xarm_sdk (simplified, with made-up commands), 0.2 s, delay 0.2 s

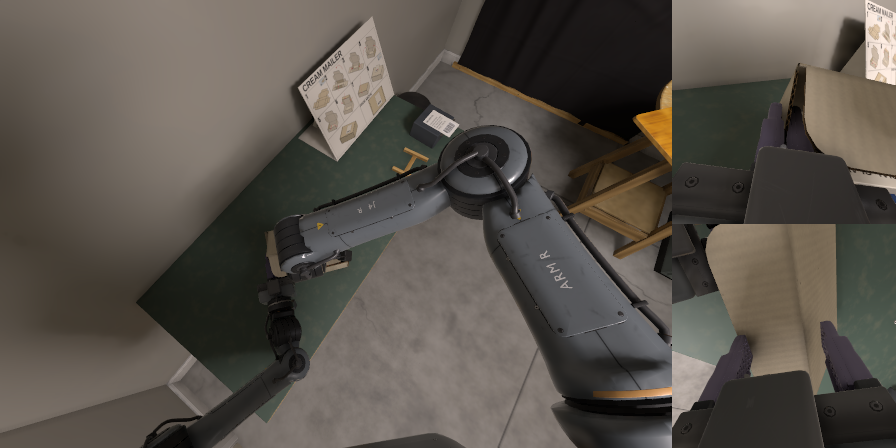R 423 41 181, 34 4 -94, 93 11 34, 70. L 445 149 116, 99 13 -5, 13 -99 3, 7. Base. Head -8 68. Camera 216 -8 884, 37 -5 -93, -14 -99 0
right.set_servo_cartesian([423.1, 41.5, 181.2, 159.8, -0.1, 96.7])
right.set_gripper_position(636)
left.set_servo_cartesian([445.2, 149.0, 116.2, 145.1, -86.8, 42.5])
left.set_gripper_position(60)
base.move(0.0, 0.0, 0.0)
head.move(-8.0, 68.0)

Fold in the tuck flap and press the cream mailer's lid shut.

right.set_servo_cartesian([425.2, 41.3, 170.9, 159.9, -0.1, 96.7])
left.set_servo_cartesian([445.3, 148.5, 115.1, 149.2, -86.3, 38.4])
left.set_gripper_position(0)
